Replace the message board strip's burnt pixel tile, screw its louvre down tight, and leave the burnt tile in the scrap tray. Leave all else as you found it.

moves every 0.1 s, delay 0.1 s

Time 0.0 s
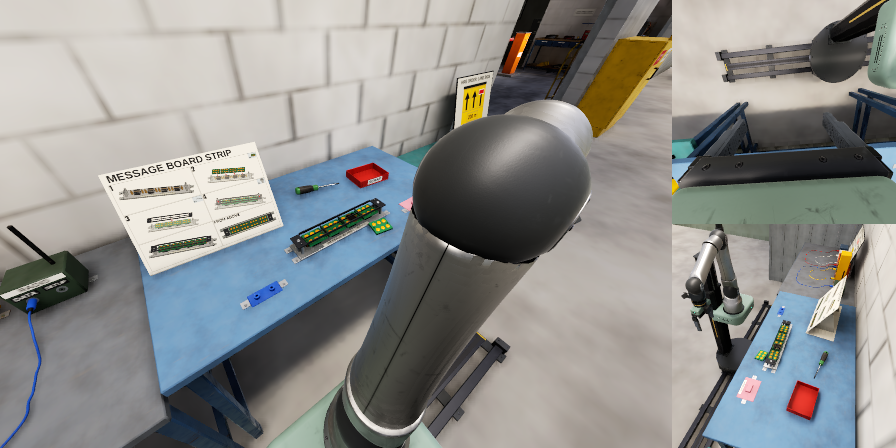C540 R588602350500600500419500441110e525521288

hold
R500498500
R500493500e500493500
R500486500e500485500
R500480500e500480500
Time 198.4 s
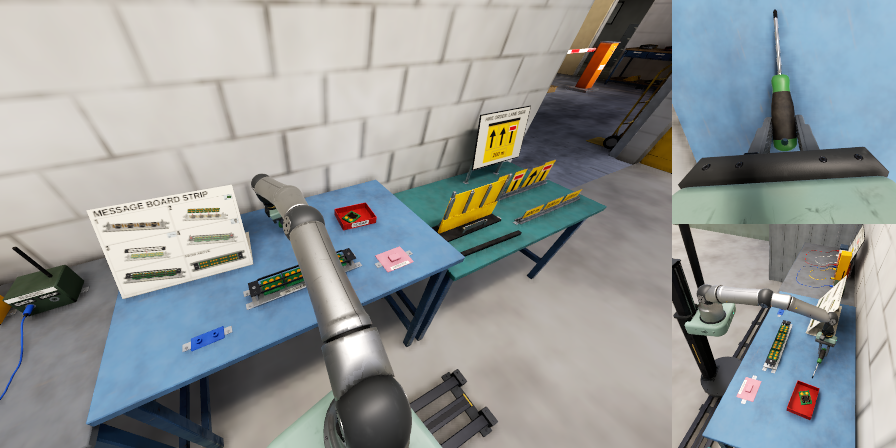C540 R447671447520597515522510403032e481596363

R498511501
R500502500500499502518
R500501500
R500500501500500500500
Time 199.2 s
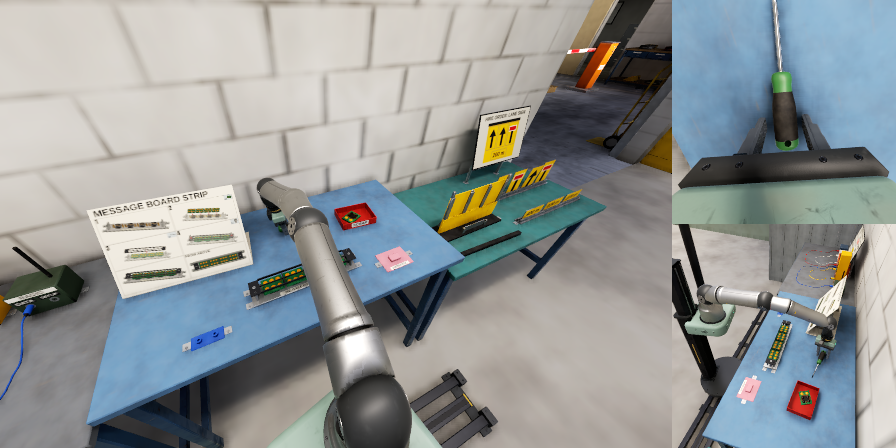C540 R446675448514598513522510403050e482597364

R502473497
R504462492
R505459485500500500540
R509460477500500500540
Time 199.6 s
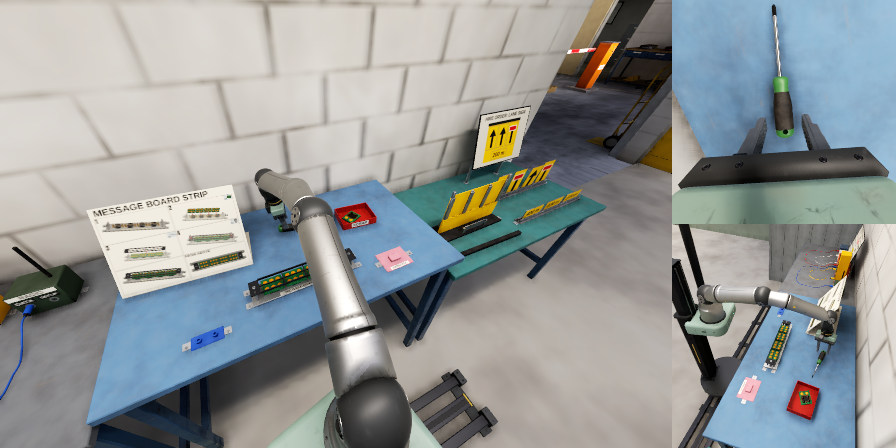C540 R447660444514598514522510403062e487583361

R512464470500500500540
R514468467499500500520
R513470468
R511475473
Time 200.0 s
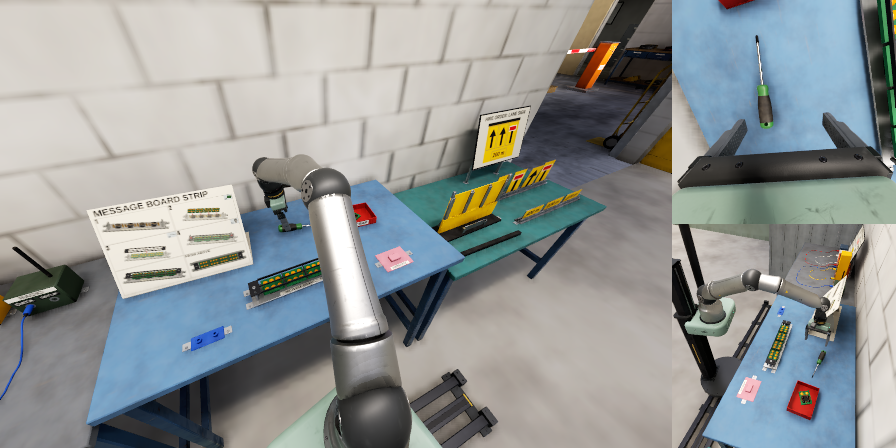C540 R453645430514598514522510403110e496562352

R508481479e513477486
R504491489e508489493
R502498497e502498499
Re500501500
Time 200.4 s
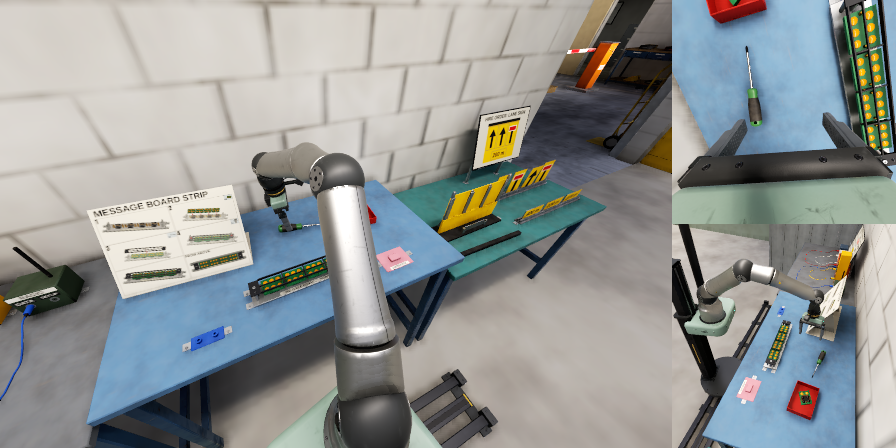C540 R455640424514598513522510403110e500555348

hold
hold
hold
hold
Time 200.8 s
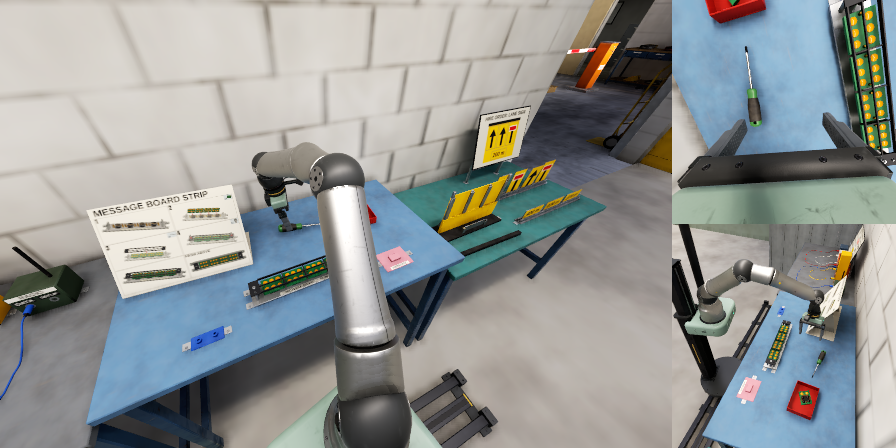C540 R455640424514598513522510403110e500555348

hold
hold
hold
hold
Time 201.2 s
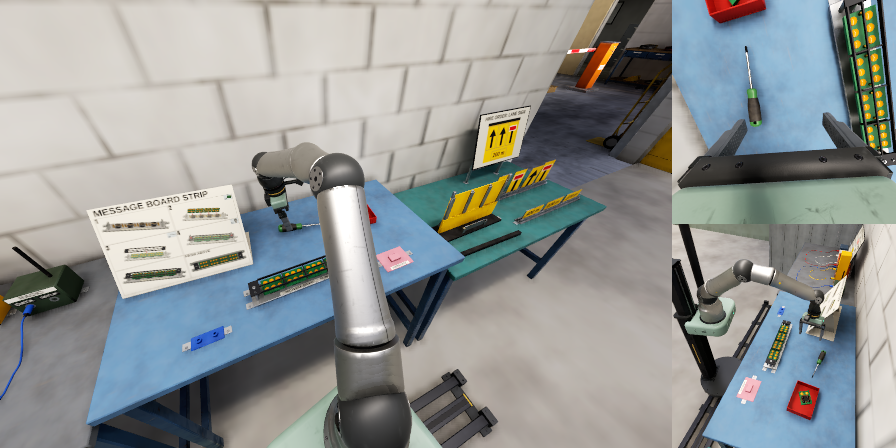C540 R455640424514598513522510403110e500555348

done
